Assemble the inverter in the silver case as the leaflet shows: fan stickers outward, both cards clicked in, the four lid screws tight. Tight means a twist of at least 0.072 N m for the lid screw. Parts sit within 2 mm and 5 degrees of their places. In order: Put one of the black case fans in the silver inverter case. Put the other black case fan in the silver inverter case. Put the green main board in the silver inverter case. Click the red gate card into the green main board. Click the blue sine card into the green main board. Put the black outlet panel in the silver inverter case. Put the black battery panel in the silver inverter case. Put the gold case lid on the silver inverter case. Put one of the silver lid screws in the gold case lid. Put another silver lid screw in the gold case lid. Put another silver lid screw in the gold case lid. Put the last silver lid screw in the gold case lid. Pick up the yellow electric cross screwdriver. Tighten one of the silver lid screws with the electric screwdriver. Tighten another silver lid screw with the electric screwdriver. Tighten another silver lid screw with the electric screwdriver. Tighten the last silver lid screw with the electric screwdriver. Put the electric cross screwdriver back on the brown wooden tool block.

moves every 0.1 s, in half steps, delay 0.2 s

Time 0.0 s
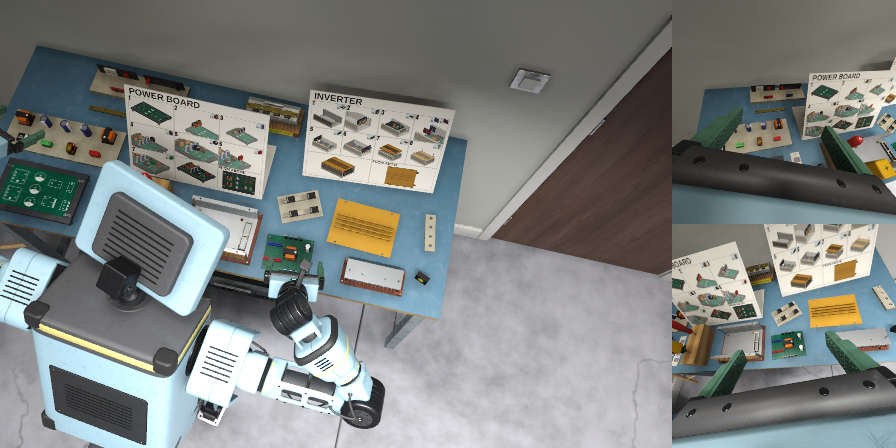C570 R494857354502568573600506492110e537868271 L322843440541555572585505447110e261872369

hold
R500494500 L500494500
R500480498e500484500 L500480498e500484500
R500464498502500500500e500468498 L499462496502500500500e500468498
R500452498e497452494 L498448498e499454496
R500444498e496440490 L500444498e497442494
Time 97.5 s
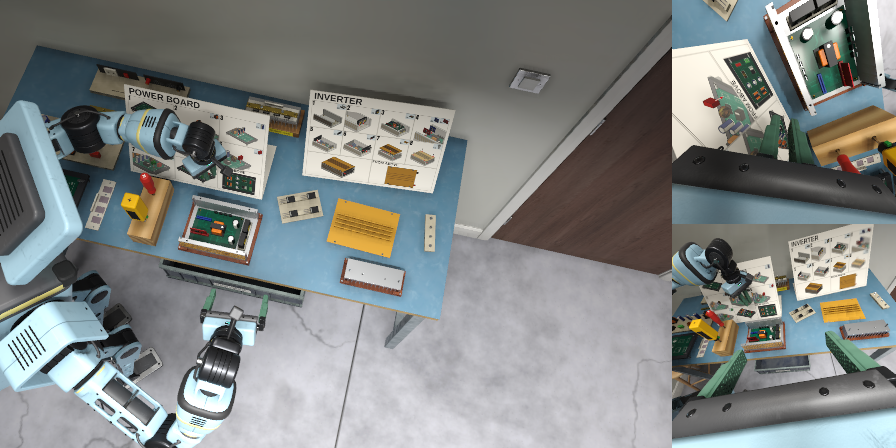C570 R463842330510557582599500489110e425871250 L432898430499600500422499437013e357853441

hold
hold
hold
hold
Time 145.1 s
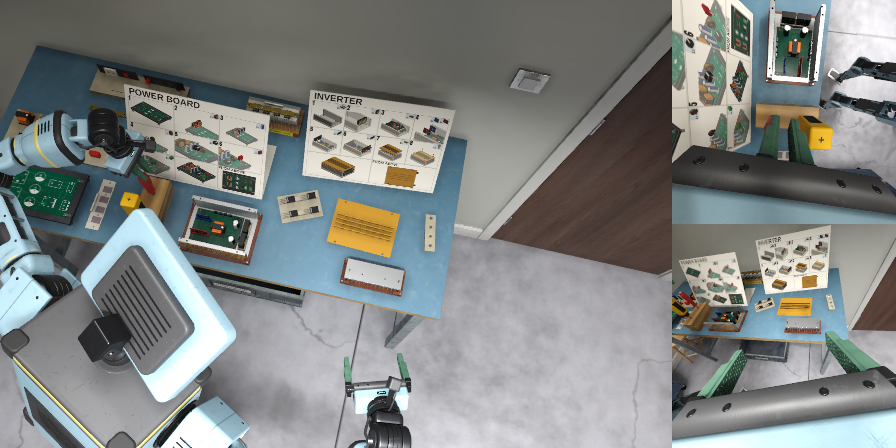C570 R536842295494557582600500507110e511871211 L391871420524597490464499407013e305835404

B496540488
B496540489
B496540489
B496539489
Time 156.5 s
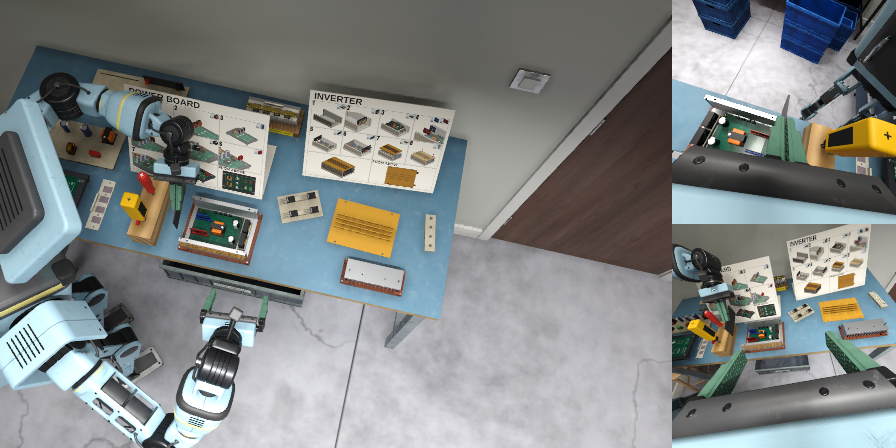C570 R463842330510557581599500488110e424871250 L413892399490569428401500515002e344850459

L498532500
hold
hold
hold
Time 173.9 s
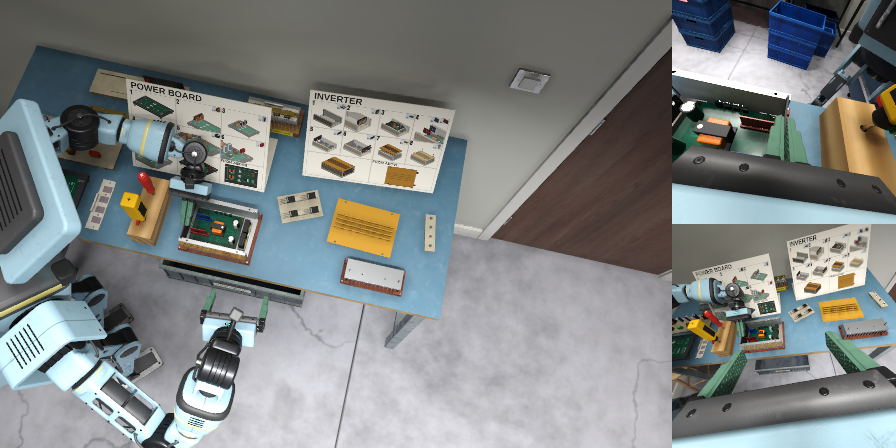C570 R463843329510557581599500488110e424871250 L413918399483558420402501522003e348868449

hold
L500504500500500500490
L500510500
L500512500
L500512500
hold
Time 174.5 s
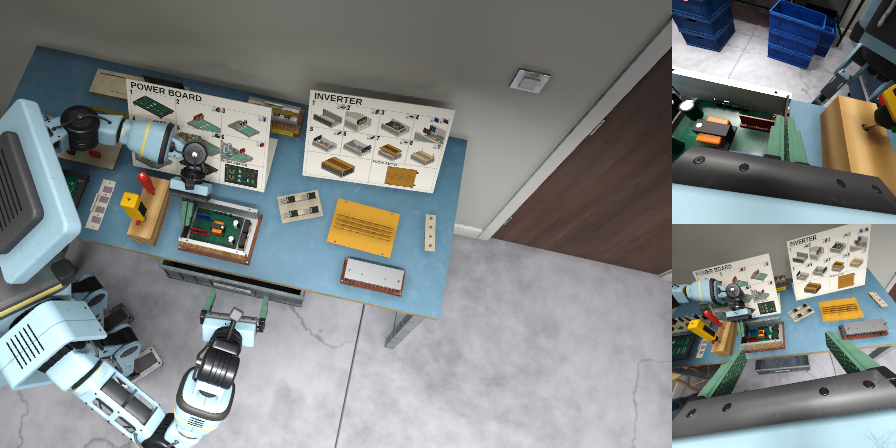C570 R463843330510557581599500488110e424871250 L413920399483558420402501522002e348869449

hold
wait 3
L500504500
L500502498502500500514
L500500498502500500511
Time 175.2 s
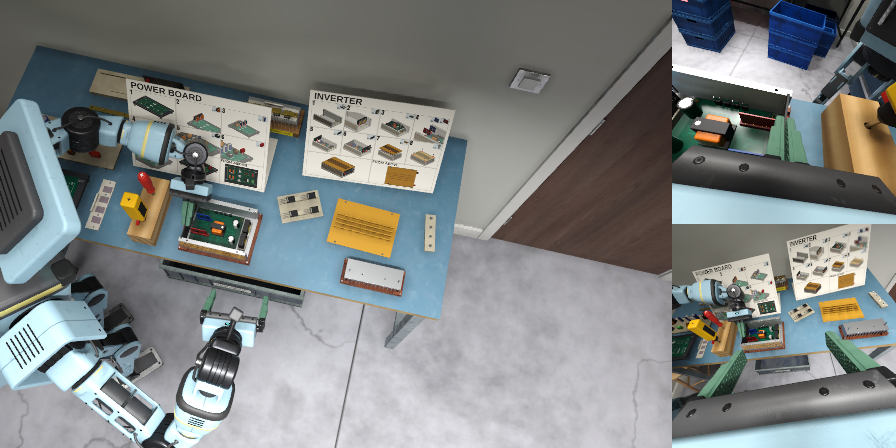C570 R463843330510557581599500488110e424871250 L413920400483557420402502522002e348869449

hold
hold
hold
hold
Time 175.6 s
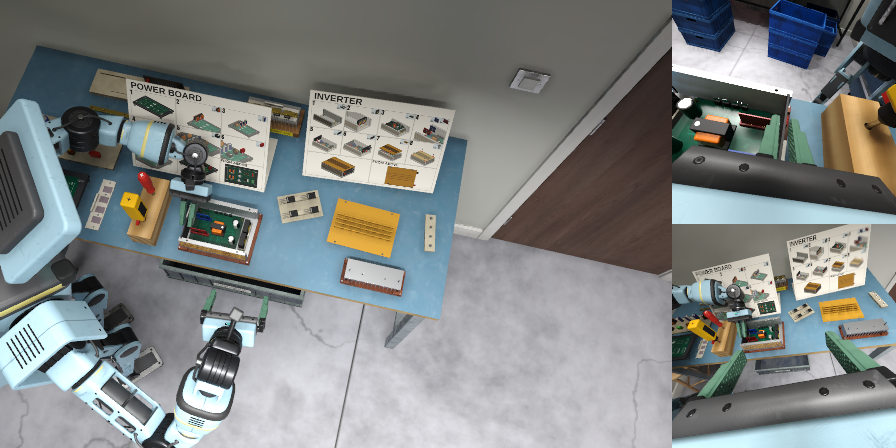C570 R463843330510557581599500488110e424871250 L413920399483558420402502522013e348869449

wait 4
L500486500
L500470502
L499446504
L497424507500500500509
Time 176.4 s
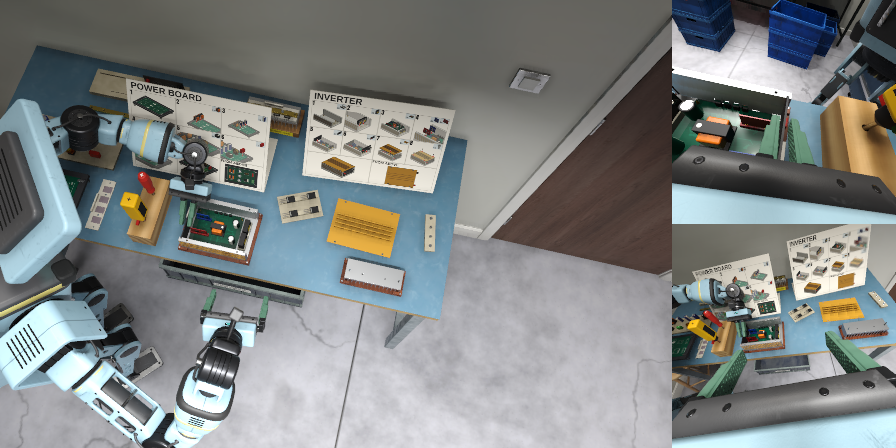C570 R463843330510557581599500488110e424871250 L413917400483558420402502522013e348867450

L494408515
L492402526
L493400532
L491400532e490444522
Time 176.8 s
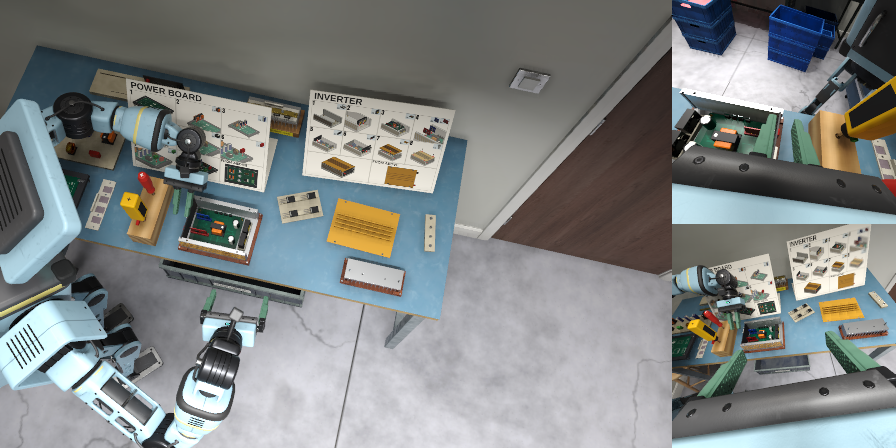C570 R463843330510557582599500488110e424871250 L412898403484558421402502521022e345858456

L491400532e489442518
L491400532e492446513
L491402532
L492402534
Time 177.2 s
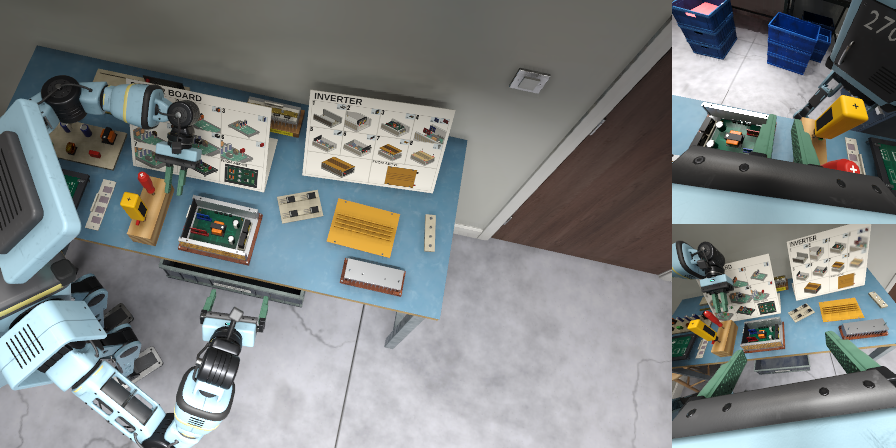C570 R463843330510557582599500488110e424871250 L410876410484558420402502521022e342846460

L491408544502492500500
L489424555502482502500
L486452563504474501500
L487478569506468501500
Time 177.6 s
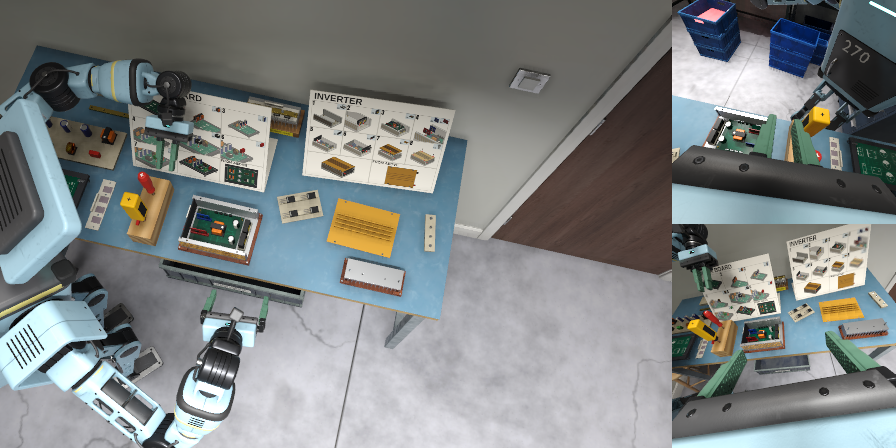C570 R463843329510557582599500488110e424871250 L408856420489559420401501515022e338837464

L489496569507466503500
L491500566507464503500e441488534
L491502566506464501500e439488533
L489502567506464501500
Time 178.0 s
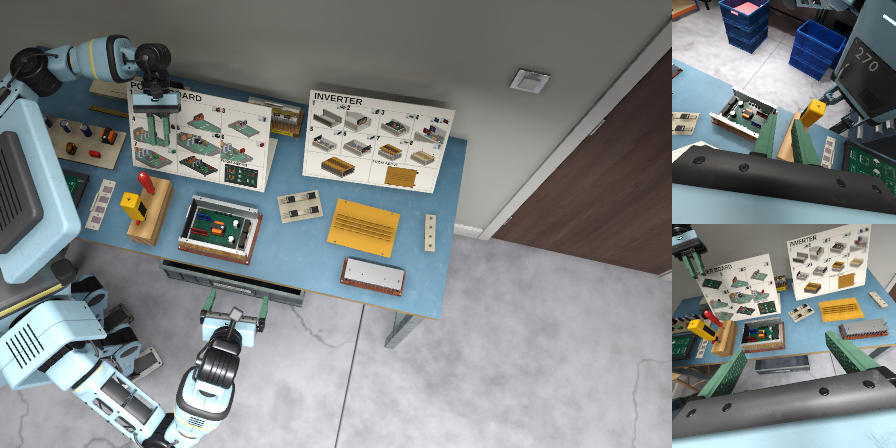C570 R463843330510557582599500488110e424871250 L406854435508563423401500489022e326834472

L489502567506464501500
L489500567506466501500
L489504569507464503500
L489502569507464503500
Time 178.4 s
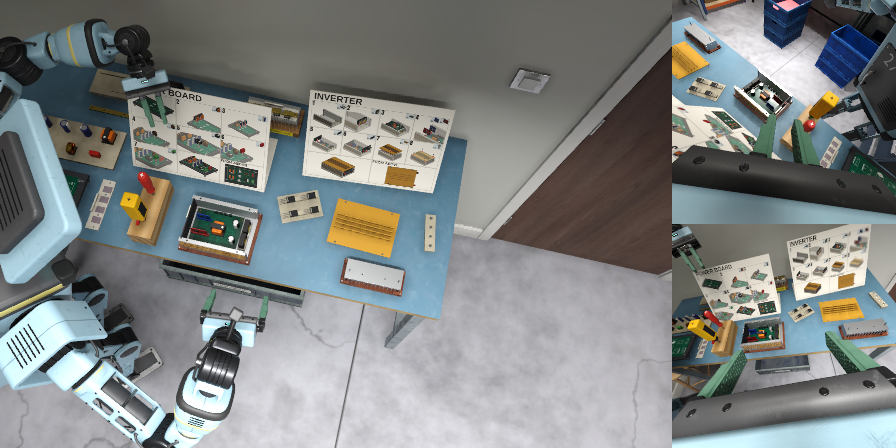C570 R463842330510557582599500488110e424871250 L403854450527567431407500463022e313833477

L489500569507466503500
L489500569507466503500
L488502571505464505500e461488507
L486502571505464505500e460488505
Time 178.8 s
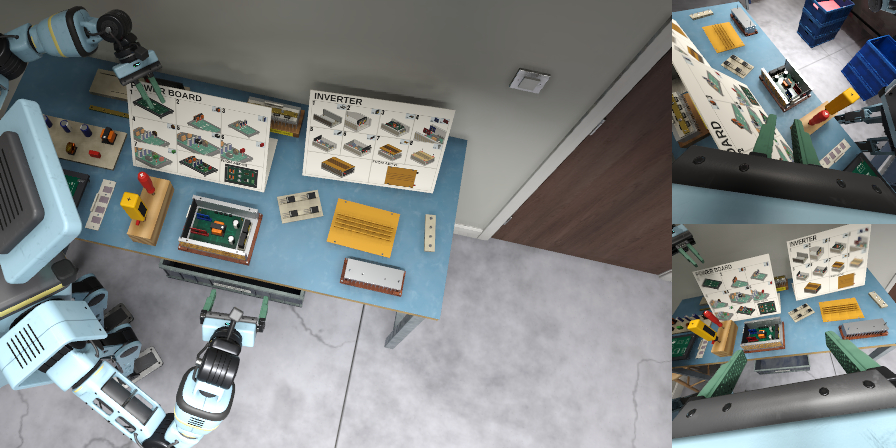C570 R463843330510557582599500488110e424871250 L401854465543571444420500440022e303831480

L487500569505464505500e466492504
L487502569503464506500e472490503
L485502569503466506500
L486500571505464505500
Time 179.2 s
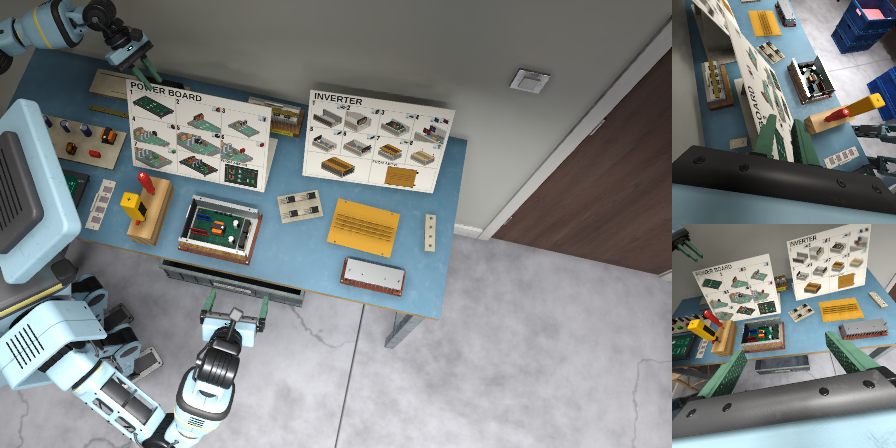C570 R463843330510557581599500488110e424871250 L397855480553574459440499420022e296829481

L486504571505464507500
L484504572505464505500
L482518576503464506500
L482538576503468506500
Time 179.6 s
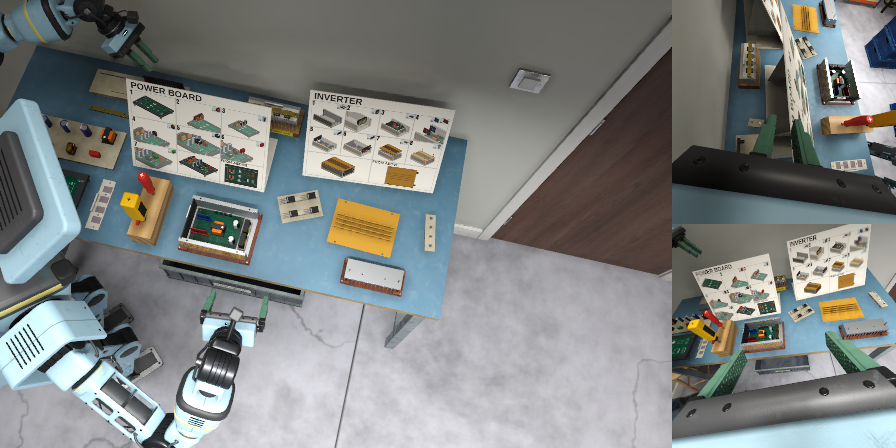C570 R463843330510557581599500488110e424871250 L393856498559578479467500406022e291828481

L486566563503480504500
L488588549502490502500
L490598538
L492596534e503534504
